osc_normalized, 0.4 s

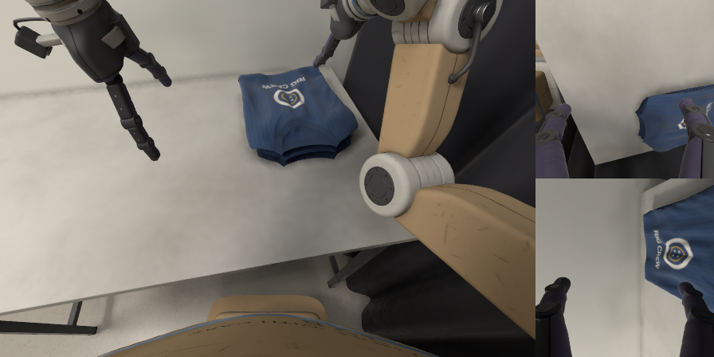R 595 -102 316, 86 14 -48, -49 0 -87, 126, tips 0 -75 146, 0 74 147. L 391 172 259, 17 -12 -98, 98 8 16, 126, tips 0 74 146, 0 -74 146. Base. Head 0 54. Camera 102 1 486, 58 0 -81, 0 -100 0

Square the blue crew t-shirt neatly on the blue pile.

[-0.031, -0.003, 0.038, 0.005, -0.026, -0.008, -1.00, 0.000, 0.000, 0.000, 0.000, 0.000, 0.000, -0.044, 0.038, 0.011, 0.000, 0.000, 0.000, -1.00, 0.000, 0.000, 0.000, 0.000, 0.000, 0.000, 0.000, 0.000, 0.000, 0.000, 0.000]
